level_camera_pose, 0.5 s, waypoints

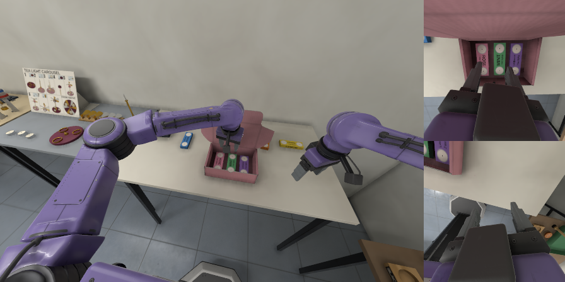R 322 421 280, 0 100 9, 96 -3 28, 70. L 75 453 441, 8 96 26, 93 3 -38, 53. Base. Head 11 44. Camera 599, 0 69 72, 100 0 0
R580605320500600509596497528070 L519613360508596526593503462053 B500500500 E500500

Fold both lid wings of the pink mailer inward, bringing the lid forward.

R572597337493598520563489577070 L503603363516595525556512418053
